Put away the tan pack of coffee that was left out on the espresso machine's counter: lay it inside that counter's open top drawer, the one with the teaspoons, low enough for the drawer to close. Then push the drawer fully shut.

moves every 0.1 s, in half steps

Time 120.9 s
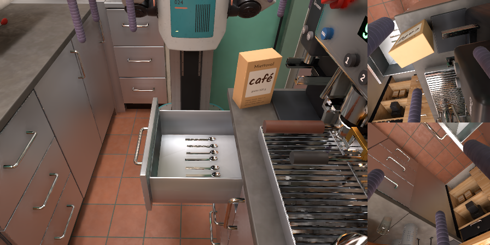C542 R455563396500600500600500498116e450528491 L572564435500600500600500498116e626532511

R498500503 L498498503
R508504506501500496500
R522510511503502492500
R543520516506504485500
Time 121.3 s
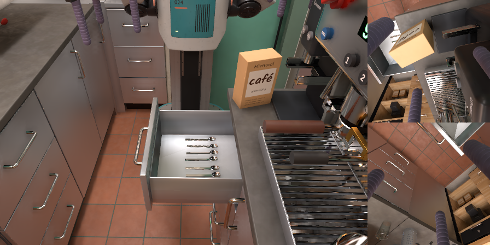C542 R459565397504600502600496497116e449527491 L571564435500600500600500498116e626532511

R569534521509506477500
R586542525512506469500 L499498502
R596546528513506465500
R596546528513508465500
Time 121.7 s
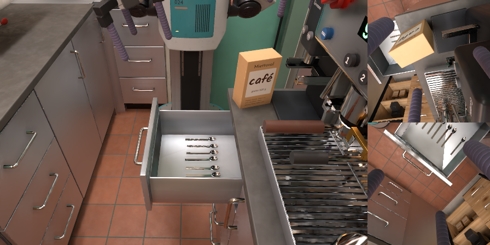C542 R479574402527596510596474490116e448526493 L572564435500600500600500498116e626532511

R596546528513508465500
R597544526513506465500
R597544526513506465500
R597544526514508463500
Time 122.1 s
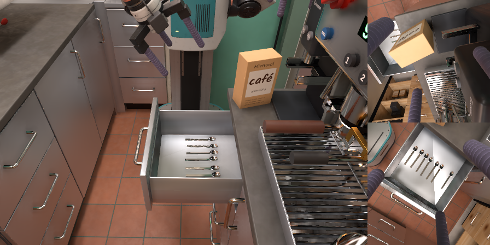C542 R501585408551584518586452481116e447526493 L572564435500600500600500498116e626532511

R597542526514508463500
R596542525513508465500e497516483
R596542525513508465500e498520479
R593540526513508465500e494526474
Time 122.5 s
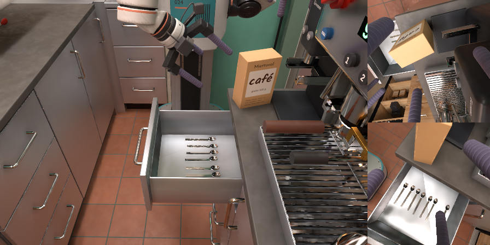C542 R523595413572566522569434470116e446528490 L572564435500600500600500498116e626532511

R588538522512508467500e494532471
R569530518508506471500e497530473
R545520513506504482500e498524479
R522508506503502490500e499516484
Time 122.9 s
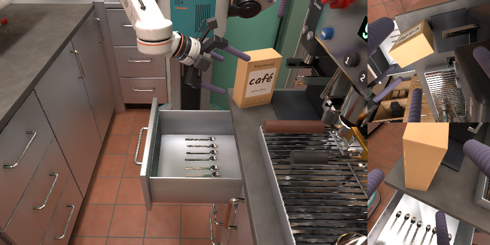C542 R536601416583551523556426463116e445533486 L572564435500600500600500498116e626532511

R506502505
hold
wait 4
R496496505
hold
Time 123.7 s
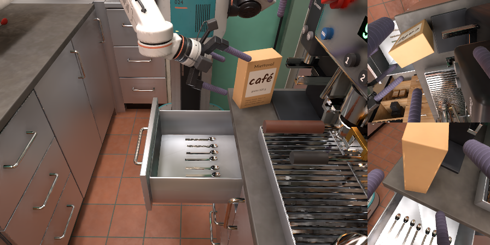C542 R537601416583550523555425463116e445533486 L572564435500600500600500498116e626532511

hold
hold
R506504505501500498500
R520510507501500496500
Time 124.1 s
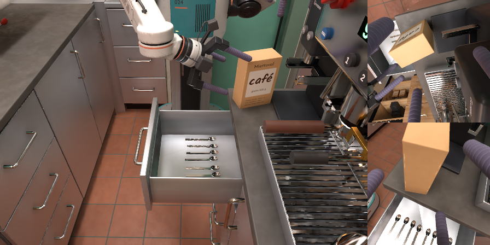C542 R538602417584549523555425463116e445534485 L572564435500600500600500498116e626532511

R538520513500500493500
R551528518501500491500
R556530518503500490500
R555526520503500490500
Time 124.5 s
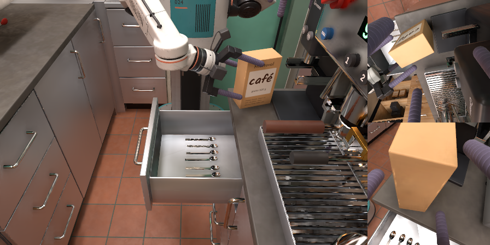C542 R550608420587543524550422462116e448538482 L572564435500600500600500498116e626532511

R552524520503500490500
R547520520501502491500
R537514514502502494500e521516488
R525508510501500496500
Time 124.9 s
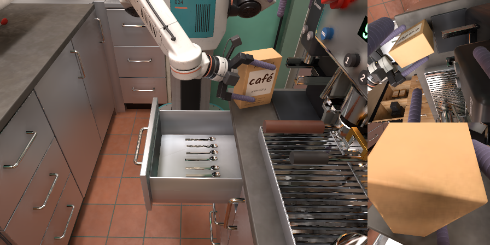C542 R560612423589538525545420460116e452542479 L572564435500600500600500498116e626532511

R510504507
hold
hold
hold
R499496502500500500460
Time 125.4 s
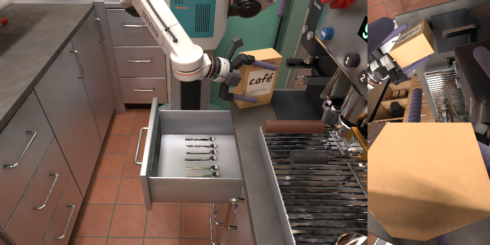C542 R560613423589537525545420461116e452542478 L572564435500600500600500498116e626532511

R500494503500500500460
R499494502500500500460
R498494503500500500460
R498494503500500500460
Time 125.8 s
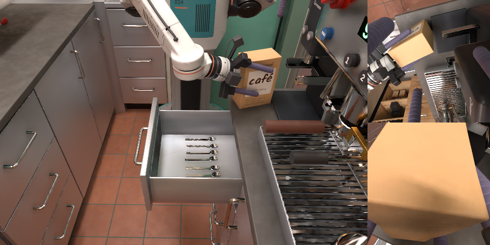C542 R561612423589538525545420460079e453542479 L572564435500600500600500498116e626532511

R498494503500500500490
R496490502496498502490
R493482502492494504490
R488464503486490509490
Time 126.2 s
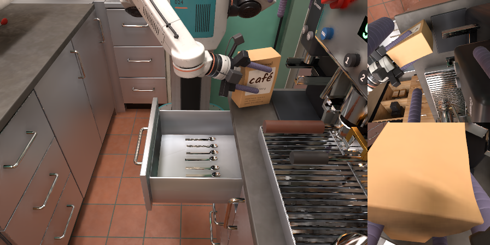C542 R560611423588540526547419464066e453541480 L572564435500600500600500498116e626532511

R483450503481486516490
R472454497477482518490
R464472488477482518490
R457490481477482518490
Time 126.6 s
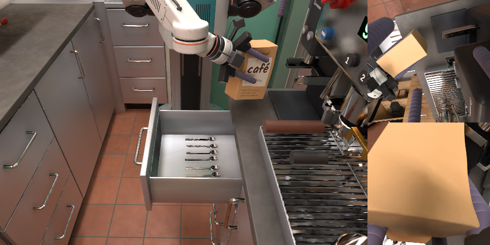C542 R555603422579555528560422484063e456535484 L572564436500600500600500498116e626532511

R454498479476482520490
R452502477476482520490
R452500477476482520500e524504500
R452502477476482520500
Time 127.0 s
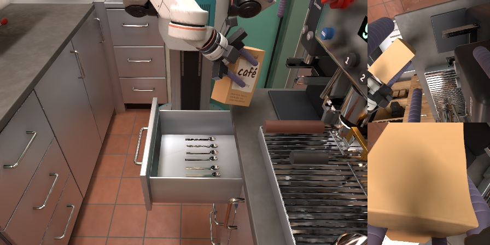C542 R545604416565571526572431507062e460534486 L572564435500600500600500498116e626532511

R452500477476480520490
R452500477476480520490
R452502477474482518490
R455502477474482518500
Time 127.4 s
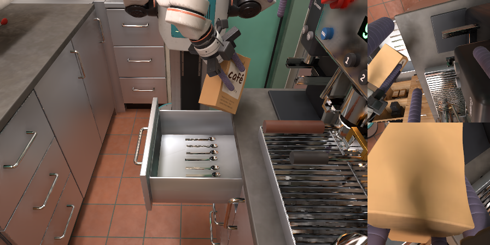C542 R535605411551584520578445530059e463533487 L572564435500600500600500498116e626532511

R456504475476482520490
R459510478476482520490
R464516478476482520490
R466522478476482520490
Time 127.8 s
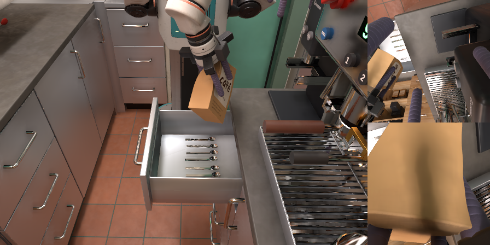C542 R526608405535593510579464550056e467531489 L572564435500600500600500498116e626532511

R473526480474484518490
R476530482474484518500
R479528485477484518500
R484520488483488513500e512502501
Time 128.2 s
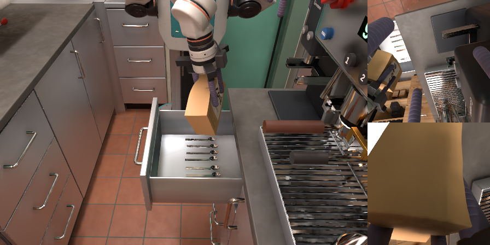C542 R521616400522598497575485564055e472530492 L572564435500600500600500498116e626532511

R490510493490494507500e499504494
R494502498495498504500e499504494
Re501506496
hold
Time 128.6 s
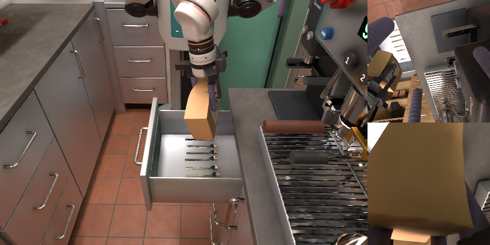C542 R520618399519598493574491567055e471530492 L572564435500600500600500498116e626532511

hold
hold
hold
R496508502495498504500
R494524501491494506500
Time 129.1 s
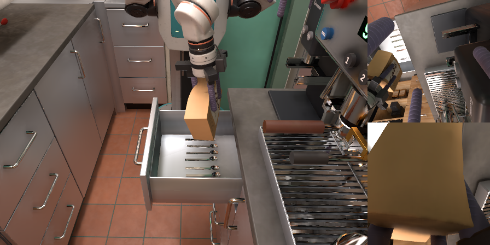C542 R520619399518598492573492568055e472530492 L572564435500600500600500498116e626532511

R491548499486490509500e509508494
R486568495481486516500e507510490
R485582494477484518500e508514489
R486588492474482518500e512518487
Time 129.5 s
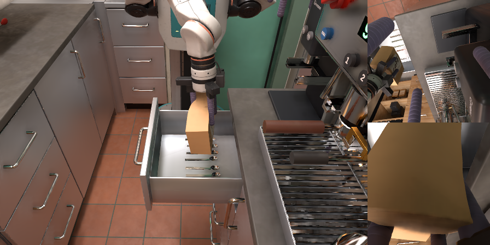C542 R518634397509598481566509575054e473531492 L572564435500600500600500498116e626532511

R486592495474482518500e516524482
R486590495475484517500e518528479
R490588497481486513500e516536472
R494582498486490509500e511542468
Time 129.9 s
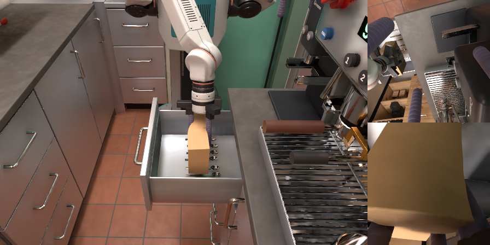C542 R515655395501594466554528579054e476537487 L572564435500600500600500498116e626532511

R496576499491496506500e505544466
R496568502e503546465
R498550503497500500500e503536475
R499530502e506526485
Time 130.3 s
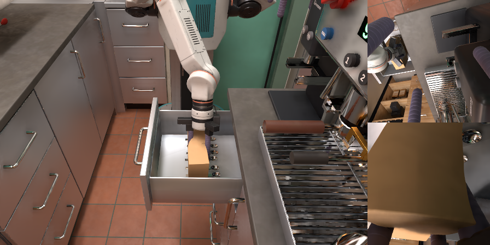C542 R515671395499593463552532579054e477545481 L572564435500600500600500498116e626532511

R498518503e504520488
R498514503
hold
R499498502
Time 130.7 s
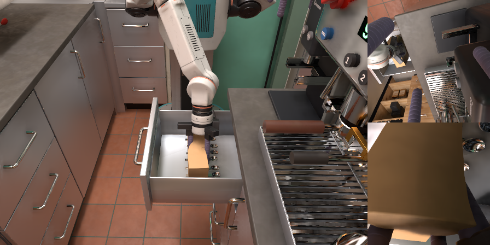C542 R515675395499593462552533579054e477547480 L572564435500600500600500498116e626532511

hold
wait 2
R499498502
R499502502499500502490
R498504503
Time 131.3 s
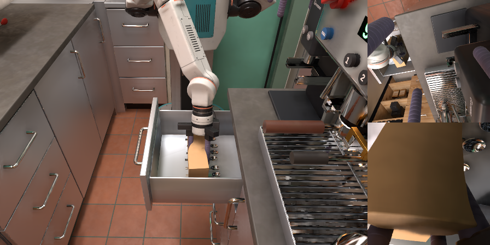C542 R515676395499593462552533579054e478548480 L572564435500600500600500498116e626532511

R498506503e489514487
R499496502e498506496
hold
R498496503500500500490
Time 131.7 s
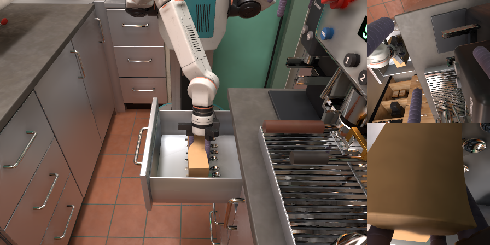C542 R515676395498592462552533579053e478548480 L572564435500600500600500498116e626532511

R498496503500500500490
R498496503500500500490
hold
R499496502
R499498502501500498540
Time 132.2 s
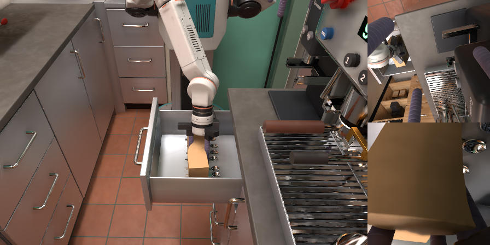C542 R515676395498592462552533579051e478548480 L572564435500600500600500498116e626532511

R498498503501500498540
R498496503500500500540e489506492
R499494504500500500540e486506492
R499490504500500500540e486502495
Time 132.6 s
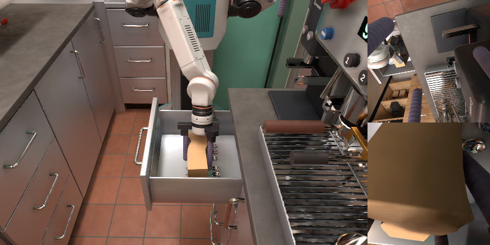C542 R515675395499593462552533579091e476548479 L572564435500600500600500498116e626532511

R498480506500500500525
R499462512
R500438520
R498422523501500498500
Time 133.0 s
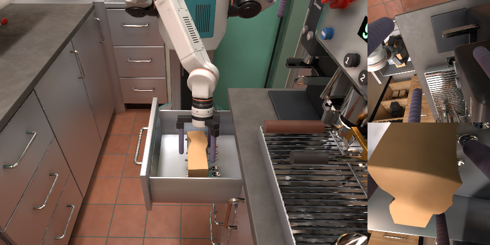C542 R515667398499593462552533579116e474542482 L572564435500600500600500498116e626532511

R496414522504498498500
R497410518511498495500
R496402512516498492500
R482402507518498489500
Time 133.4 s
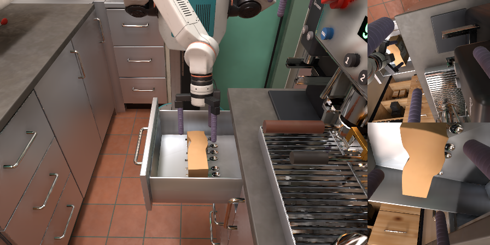C542 R515647401503595468552526582116e461533487 L572564435500600500600500498116e626532511

R464408506521498488500
R439432505521498488500
R413466504517500490500
R399492503513500492500
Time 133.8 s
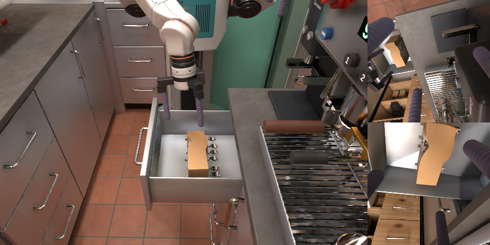C542 R502633402511598481552510585116e441532488 L572564435500600500600500498116e626532511

R394504502511498495500
R396506501511498495500
R397506502511500495500
R394504502509500494500e428528504
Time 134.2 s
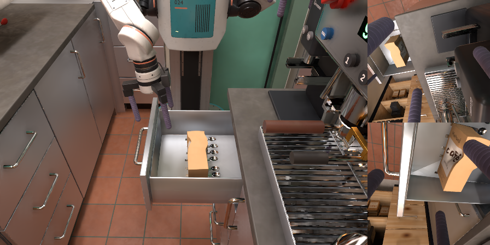C542 R479634402516598489552501586116e424535489 L572564435500600500600500498116e626532511

R394504502508500496500e429532505
R397506502510500497500
R399512503510498497500
R412532502508498496500
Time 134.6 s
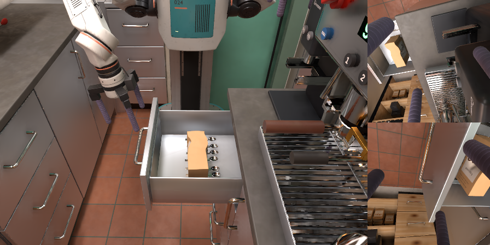C542 R456636402519598496551493586116e409542492 L571564435500600500600500498116e626532511

R430560501508500496500
R459582502
R489594502
R508596503e502548467
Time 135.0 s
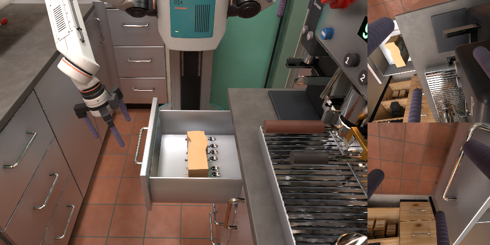C542 R446653402522598500551489586116e404551488 L571564435500600500600500498116e626532511

R513592502
R510574503
R508550503
R503526502
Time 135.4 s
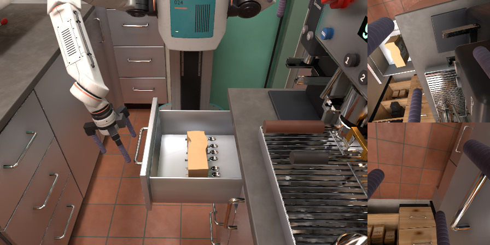C542 R448670402521598500551489586116e405558483 L571564435500600500600500498116e626532511

R502508501
hold
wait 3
R502496501
hold
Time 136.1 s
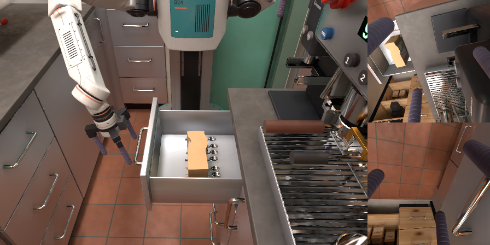C542 R449672402521598500551489586116e405559482 L571564435500600500600500498116e626532511

R502498501
hold
hold
hold
R508496503
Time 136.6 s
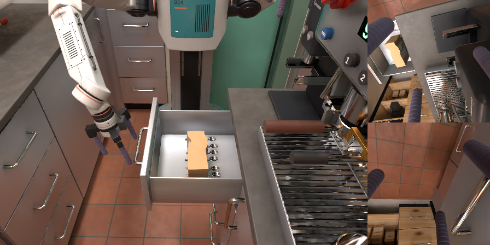C542 R449672402521598500551489586116e406559482 L571564435500600500600500498116e626532511

R518496503
R528494503
R538494503
R553496502
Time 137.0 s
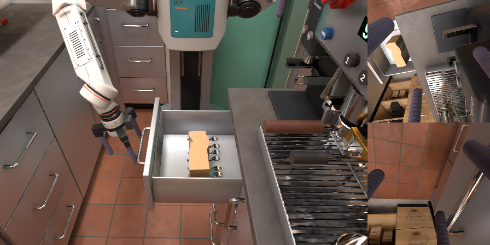C542 R456671402521598499550490586116e409558481 L571564435500600500600500498116e626532511

R573496501
R590496502
R603496501
R610496501e566506471
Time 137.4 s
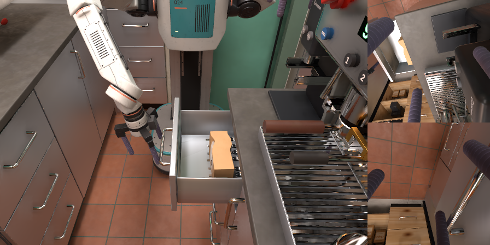C542 R475671402521598500550490586116e420556476 L571564435500600500600500498116e626532511

R610496501e567510472
R609496500e574512473
R609496500e576512477
R609496500e575516478
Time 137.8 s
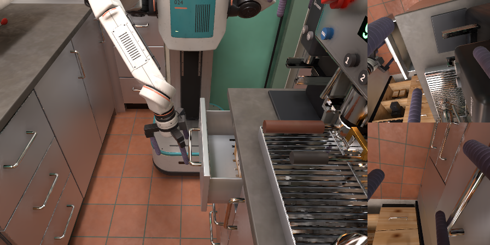C542 R498671401520598500550490586116e435557472 L571564435500600500600500498116e626532511

R607496499e573520481
R594496500e565520486
R576494501e555520488
R553494502
